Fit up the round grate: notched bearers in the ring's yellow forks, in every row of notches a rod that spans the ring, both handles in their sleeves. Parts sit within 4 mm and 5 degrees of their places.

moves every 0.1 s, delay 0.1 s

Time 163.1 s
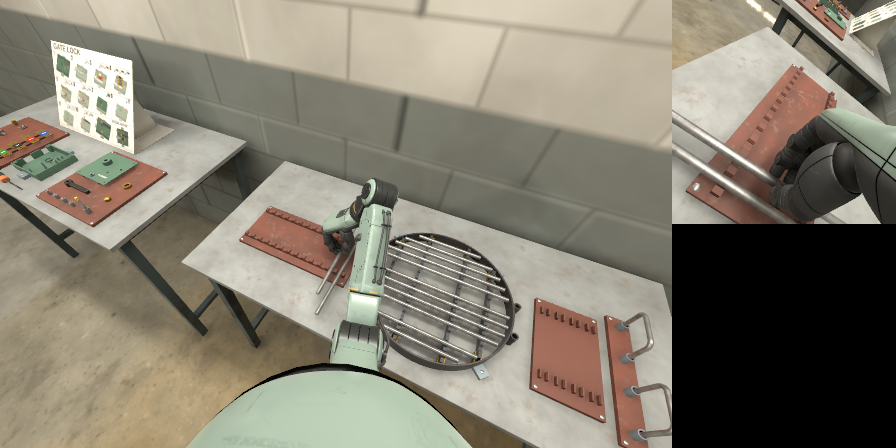C549 R504676382513599494412515546006t519545648i531569650m508570649r487549571e510649299 E497549

R522490477503517501500
R521494478503518501500
R520497479503518501500r500501498
R520497479503517501500
R520498479503517501500
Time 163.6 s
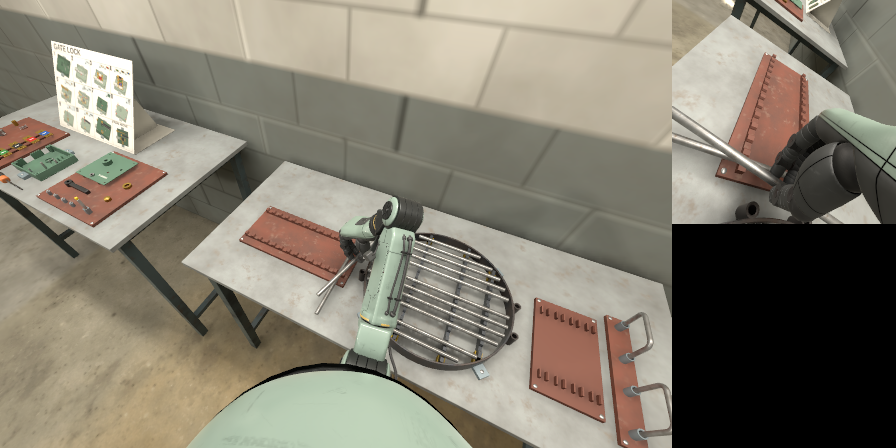C549 R515671370509600497431509572006t519545648i530570650m508570649r486551568e512657285 E497549

R520499479503518501500
R520499479503518501500
R520499479503517501500
R521500479503517500500
R520500479503518500500
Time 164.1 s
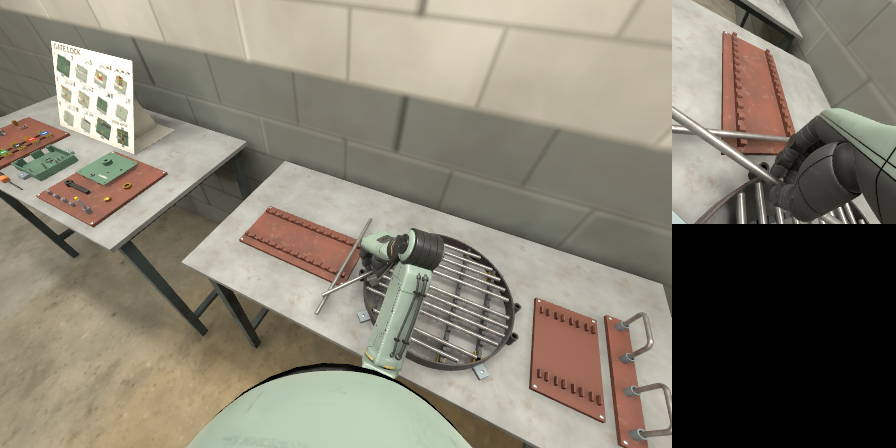C549 R527670358506600501459502591006t519545648i530570650m508570649r486551567e510662269 E497549

R520499479503518501500
R520499479503517501500
R520500479503518501500
R520500479503518501500
R520500479503517500500
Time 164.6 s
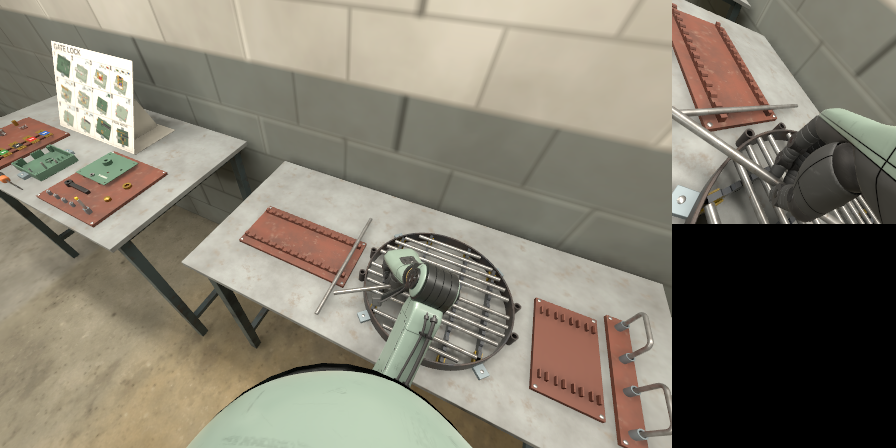C549 R538670347504600506493495600006t519545648i530570650m508570649r486551567e506666255 E497549

R519500479503517500500
R519502478503518501500
R520503478503518501500
R521504478503518500500
R521506478503516500500
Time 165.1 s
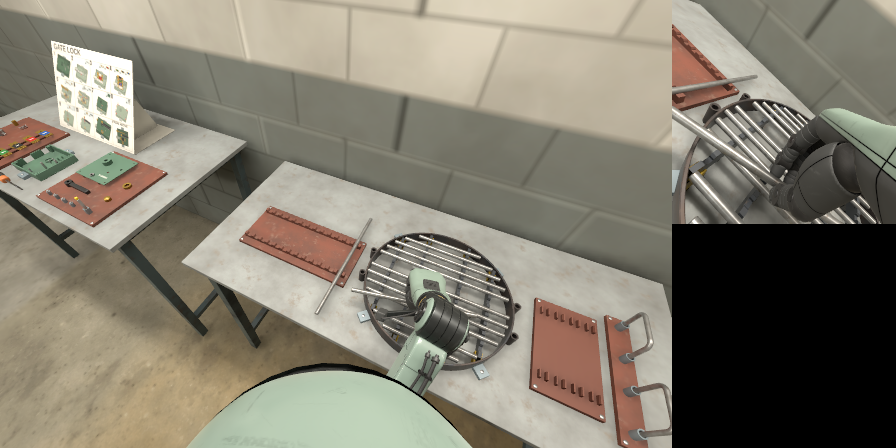C549 R549671335505599511528489595006t519545648i530570650m508570649r486551567e498666244 E497549

R517510482502511500500
R512513488500506500500
R505509494
hold
R500499500
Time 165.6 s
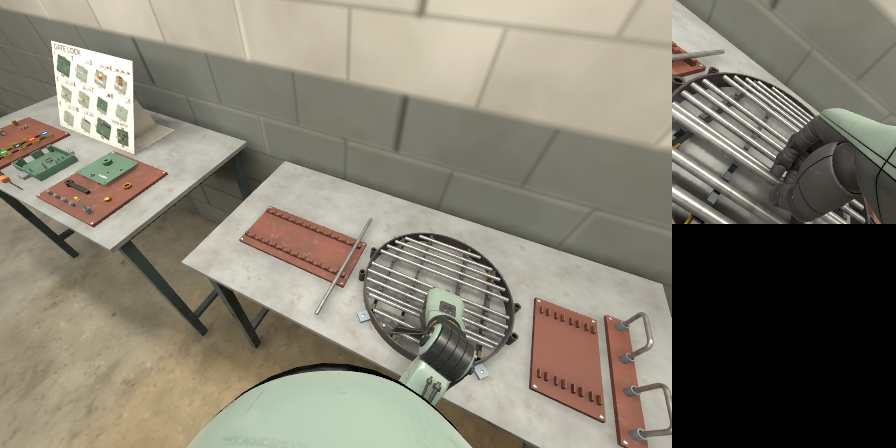C549 R557676327506599512544486589006t519545648i530570650m508570649r486551567e492666238 E497549

hold
hold
hold
R499499499501501500500
hold
R499502499500501500500
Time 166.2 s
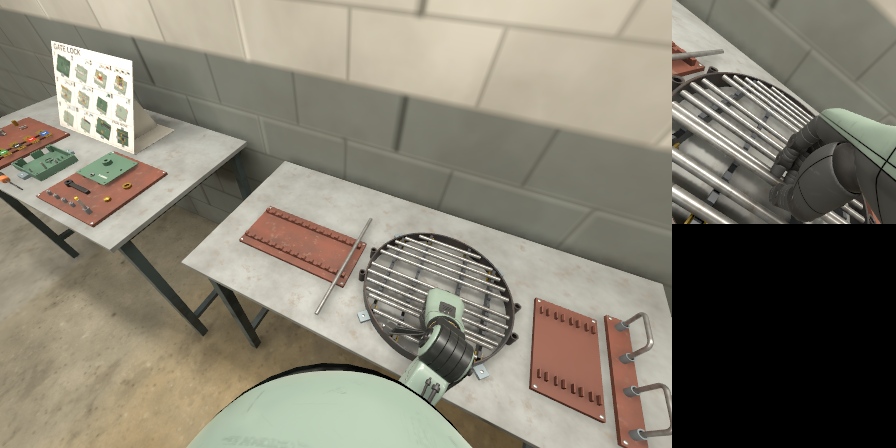C549 R557676327506599513545486588006t519545648i530570650m508570649r486551567e492666237 E497549

R500506499
R500508499
R500508500t502523491i498487495m500488494r500501500
R500505500
hold
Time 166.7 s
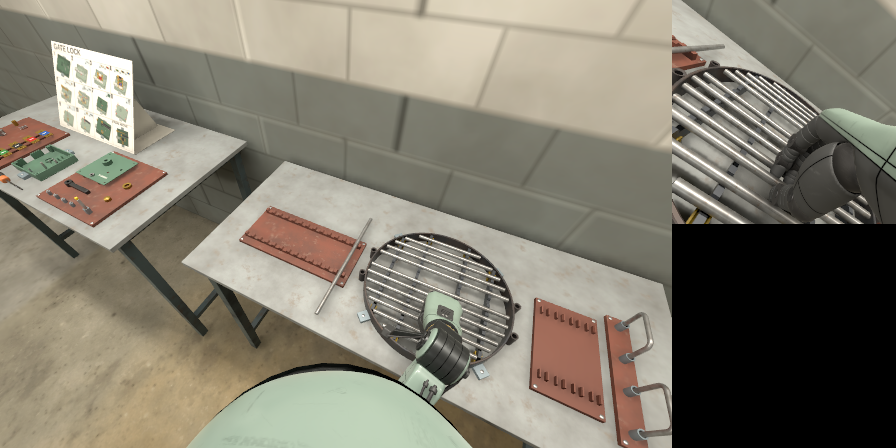C549 R557680326506599512546486588006t519545648i531569650m508570649r486552567e490666235 E497549

R500500500
hold
hold
Rt502518494i498491497m499491496
R500498500t501506498i499497499m499497499
Rt500499500i500501500m500501500
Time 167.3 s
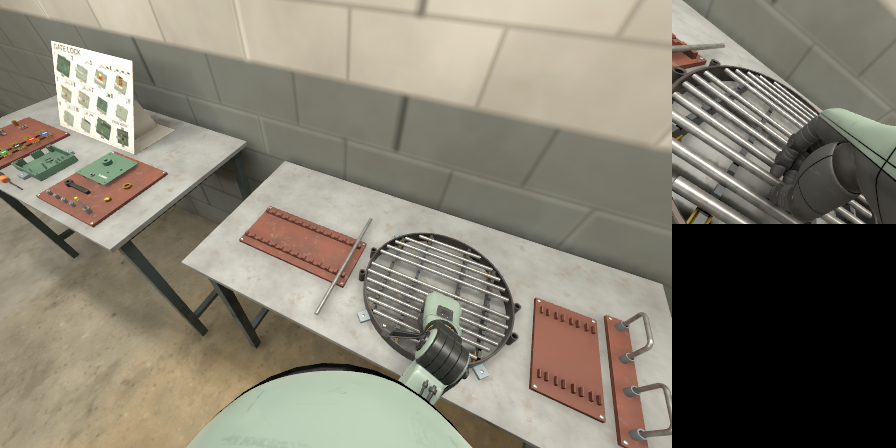C549 R557681326507599513546486588006t519545648i531569650m509570649r486552567e490666235 E497549

R500497499
R499491499t500499500i500501500
R498485501500499500500m500502500
R492480509499496500500t500496500i500503500m500503500r500498504
R485478516498493500500t500496500i500502500r500498506
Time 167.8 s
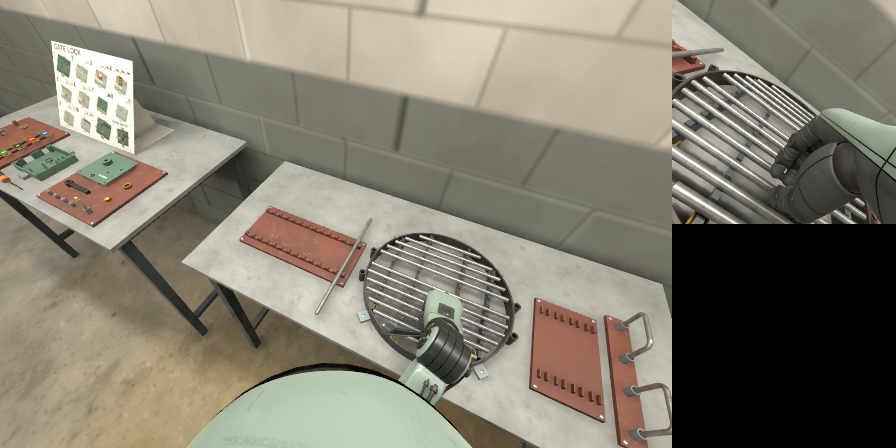C549 R557677327507599513545486588009t519543649i531571650m509571649r486552567e491666237 E497549

R482483519498489500500m499501500r500499506
R482490520497485500500r500499507
R482494520497483499500r500499506
R482496519497482499500r500498505
R481497519497482500500r500499503
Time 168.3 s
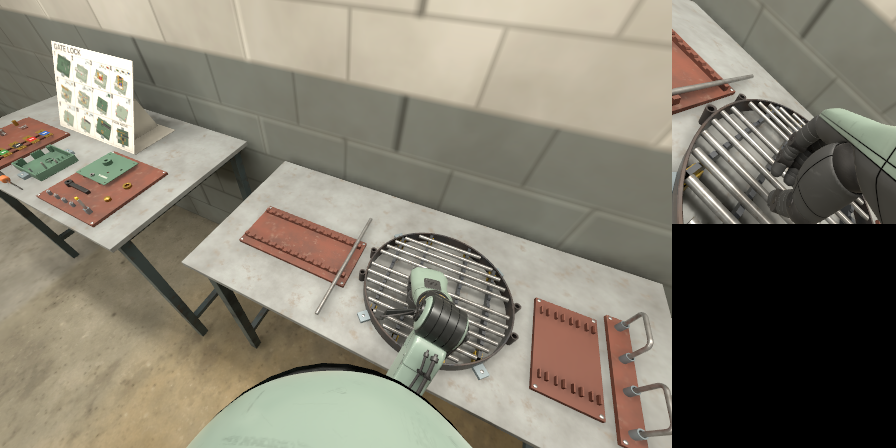C549 R548669337506599509524490597015t519540648i531573650m508573649r487549577e500666246 E497549

R482497520497483500500
R482498520497483499500
R481499520497482499500
R481499519497483499500
R482500519497483500500
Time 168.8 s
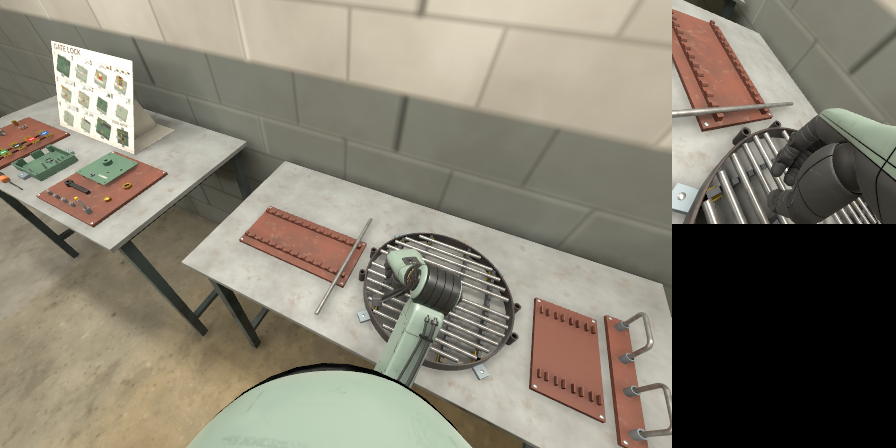C549 R537668347505600505489496599015t519539648i531573650m508573649r487548580e507665258 E497549

R482500519497483500500
R482500520497483499500
R482500520497483499500
R481500519497483499500
R481500519497483500500
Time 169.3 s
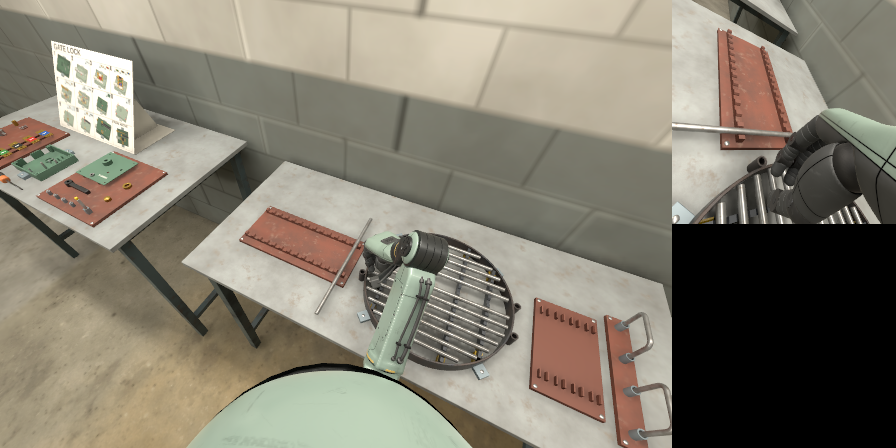C549 R527668358507600500457503590015t519539648i531573650m508573649r487548580e511662271 E497549

R482501519497483500500
R482501519497483499500
R481502519497483499500
R481503520497483499500
R482505519497483499500
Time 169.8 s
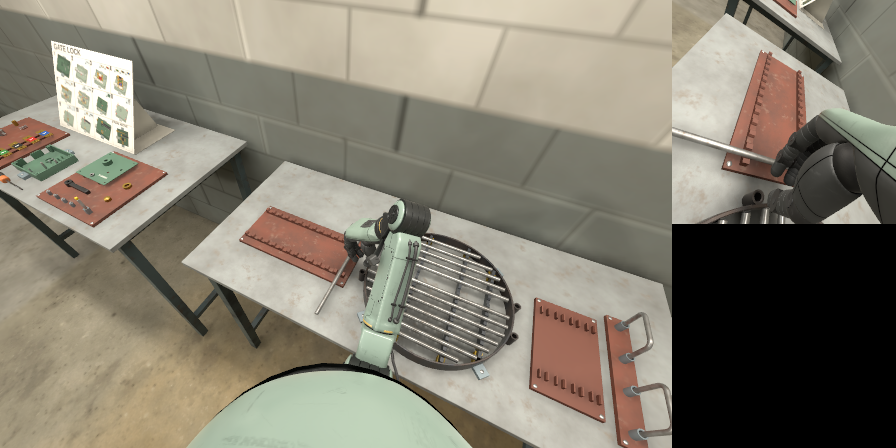C549 R516668369510599496430510570015t519539648i531573650m508573649r487548580e513656286 E497549

R481509519497483500500
R482512518497484500500
R488516512498489499500
R495518506500495500500
R498512501
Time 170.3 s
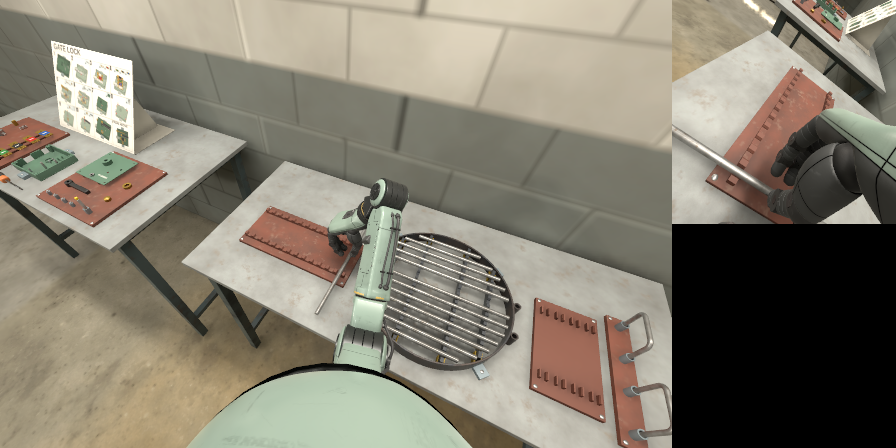C549 R507674378513599493412515546015t519539648i531573650m508573649r487548580e511650297 E497549

R500503499501500500500
hold
R500500500500500500500
R500501501
R500506501
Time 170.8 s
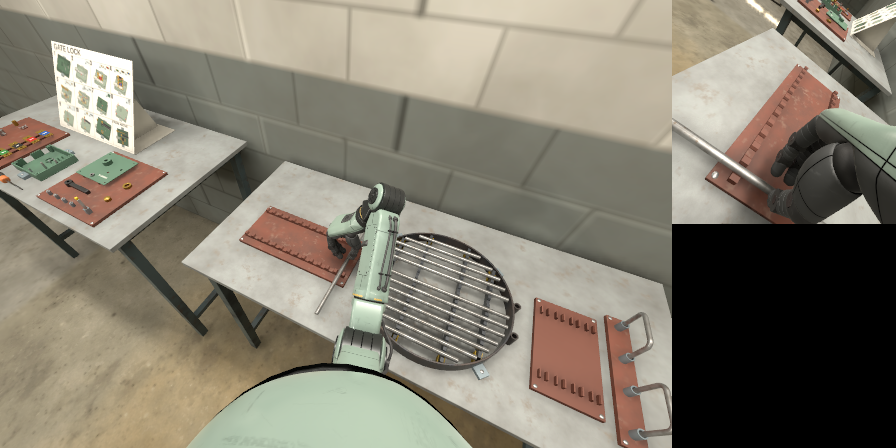C549 R507678378513599493412515545015t519539648i531573650m508573649r487548580e511651297 E497549

R501511500
R501512500
R500510500t500501500i500498500m500499500
R500506500t500504500i500495500m500496500
R500503500t500502500
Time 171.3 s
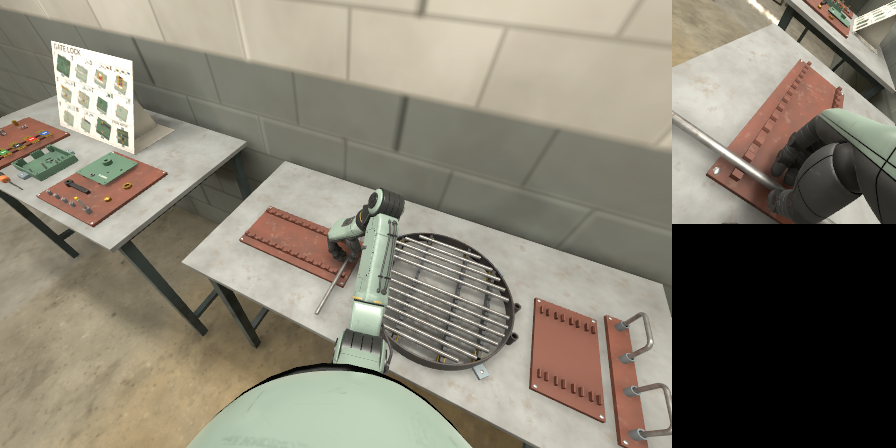C549 R507683379513599493412515545014t519539649i531573650m508573649r487548580e510652295 E497549

Rt500499500i500495500m500496500
R499501500t500499500i500499500m500496500
Rm500496501
Rm500496500
Rt501507498i499497499m500499499
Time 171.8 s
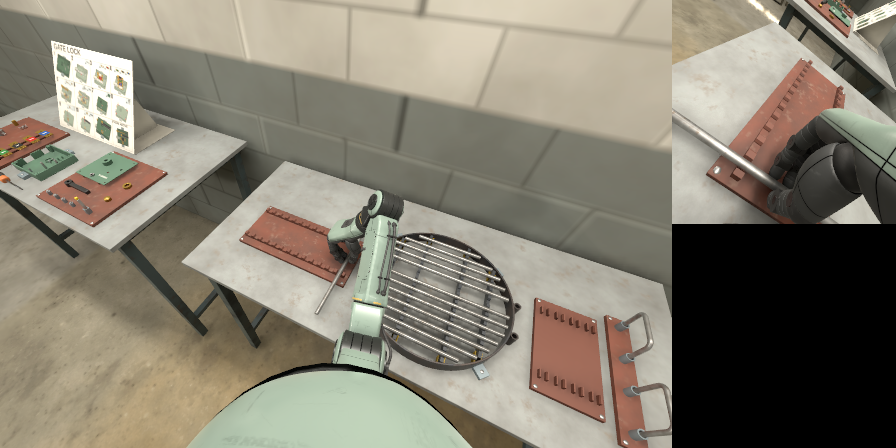C549 R507683379513599493412515545010t519539649i531568650m508568650r487548580e510652295 E497549

Rt502516495i499492497m500495496r500500497
R500496500t503525491i498488495m499491494r500500496
R501490500t503525491i498488495m499489494
R506480498r500500497
R512474496501502500500r500500497
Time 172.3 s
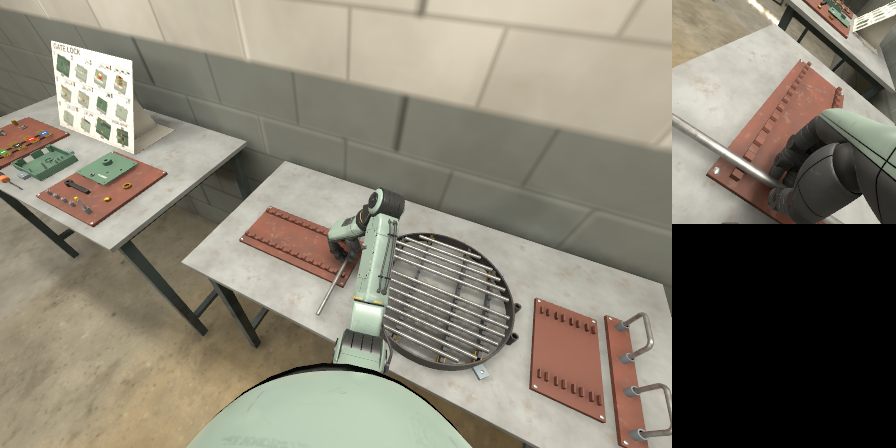C549 R507681378513599493412515545006t519542648i531567649m508567649r487548576e510652295 E497549

R519476494502508500500r500500497
R525484492502514501500r500501497
R526491492503517501500r500501497
R524493492503518501500
R523495492503518501500r500501497
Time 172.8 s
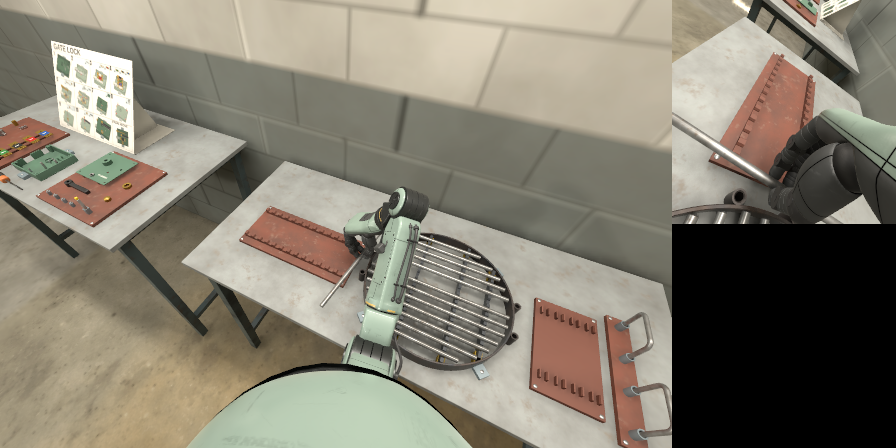C549 R519672375510599496424511564006t519542648i531566649m508567649r487549571e514653292 E497549

R524497492503518501500
R524498492503517501500
R524498492503517501500r500502498
R524498492503518501500
R524498492504518500500
